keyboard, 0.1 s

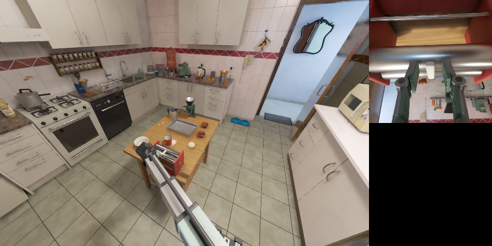R -180 738 621, 28 82 50, -88 0 48, 36. Base. Camera 913, 0 58 82, 100 0 0

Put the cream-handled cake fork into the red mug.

> f2 w1
